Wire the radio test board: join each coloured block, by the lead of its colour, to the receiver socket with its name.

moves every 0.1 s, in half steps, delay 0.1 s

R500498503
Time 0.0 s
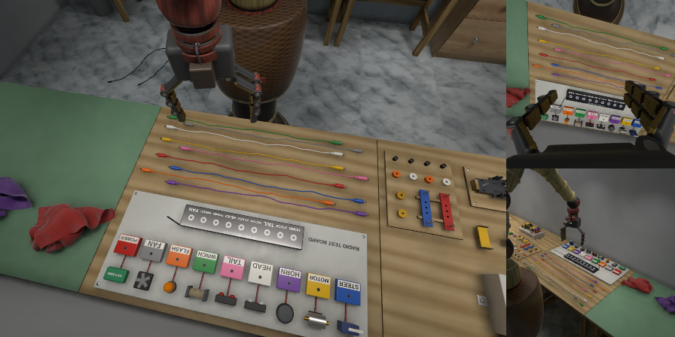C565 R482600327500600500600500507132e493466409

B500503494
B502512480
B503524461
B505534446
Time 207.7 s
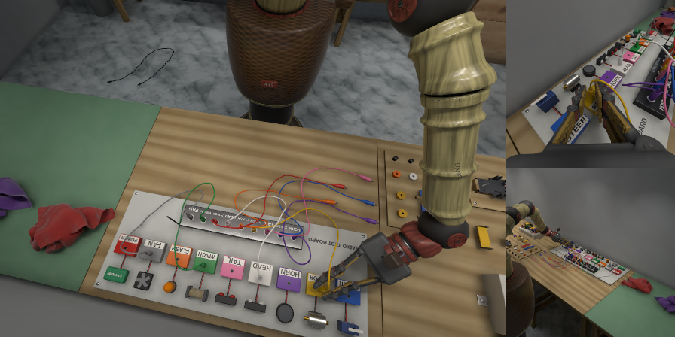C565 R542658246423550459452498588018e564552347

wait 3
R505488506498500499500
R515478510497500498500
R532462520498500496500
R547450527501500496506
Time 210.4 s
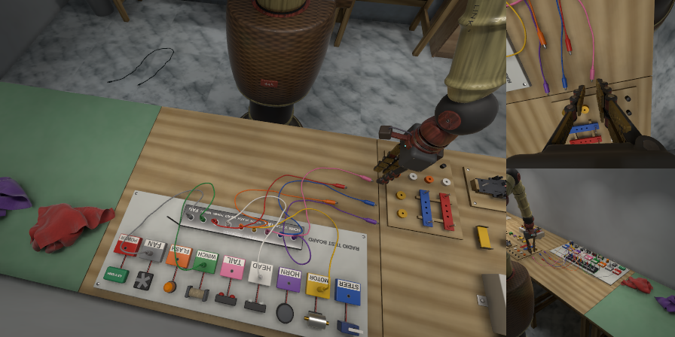C565 R592655318499600500536500593024e562500372

hold
hold
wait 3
R487510508498504499496
R473524515498510499500
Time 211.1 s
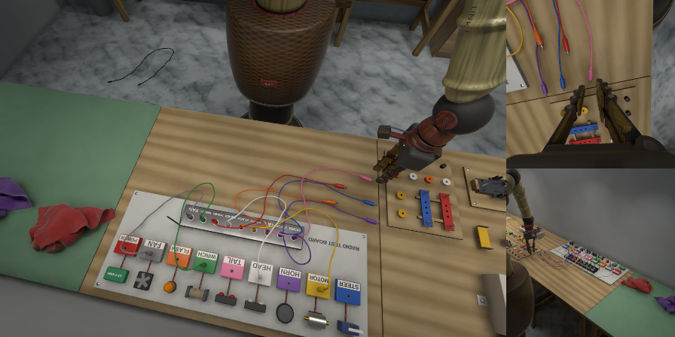C565 R592656319500600500536500593024e562500372

R458542522500514500500
R458548522500514500500
R470544516500510500500
R486530510
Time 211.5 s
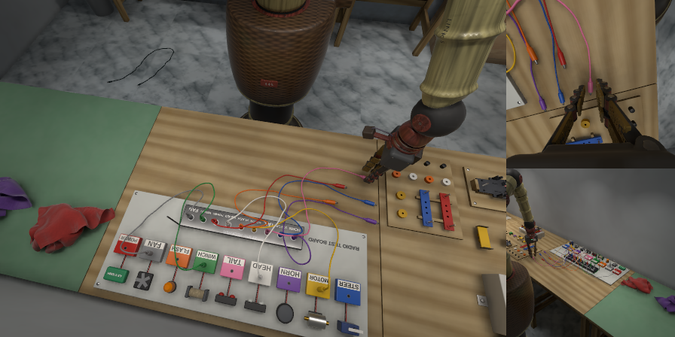C565 R585663322500600500543500590022e561503369

R498514503
hold
R501502503500500500490
R499502502500500500490
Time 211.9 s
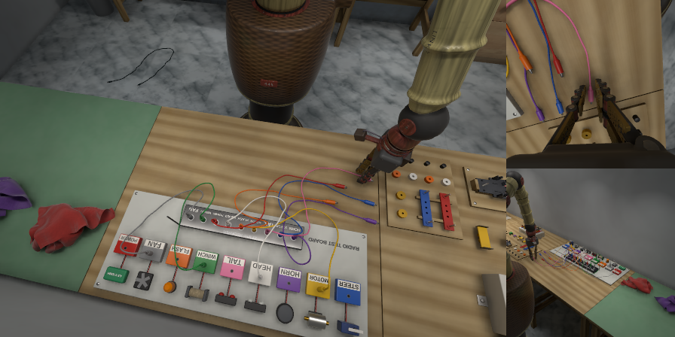C565 R584667322500600500545500589020e561506368

R499502502500500500482
hold
hold
hold
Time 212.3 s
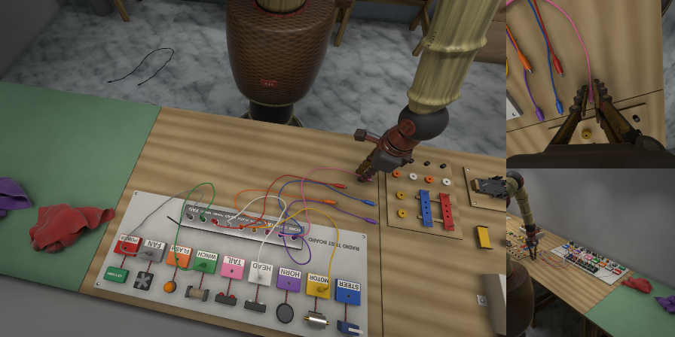C565 R584668322500600500545500589011e561506367

hold
hold
R497488501
R494472498
R482450490501500503500
